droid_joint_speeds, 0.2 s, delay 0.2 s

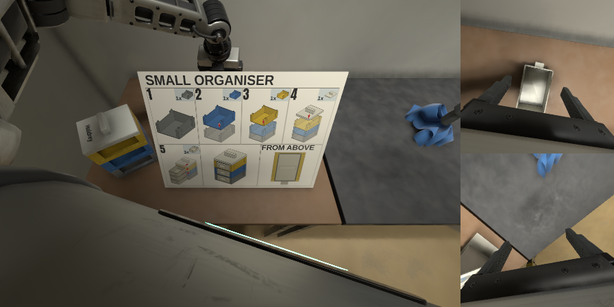R joints 109 69 -107 96 -85 88 39, 446 -389 1068, 5 -1 -100, -22 -98 0, 110. L joints 96 32 -117 82 -101 58 68, 578 195 952, 34 7 -94, 19 -98 0, 100. Torso joints 483. Base. Head 17 60. Camera 103 20 1338, 47 15 -87, 30 -96 0

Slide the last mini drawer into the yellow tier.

[0.01, 0.01, 0.00, 0.02, 0.00, 0.00, 0.01, 0.00, -0.28, -0.12, -0.02, -0.29, -0.10, -0.20, -0.03, 0.09, 0.000, 0.000, 0.000, 0.00, 0.00, 0.00]
